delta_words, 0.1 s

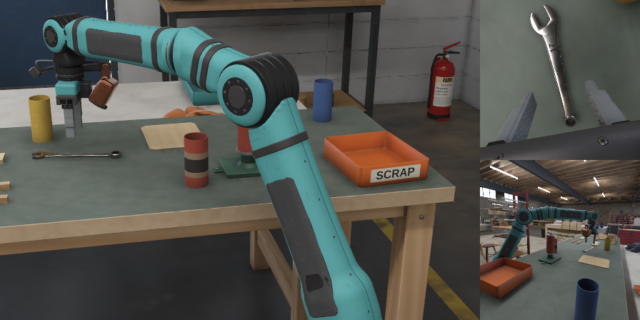R -385 564 1620, 0 100 0, 0 0 100, 65. Camera 1537, 0 37 93, 100 -1 0

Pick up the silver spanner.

R left 1 down 25 close 27
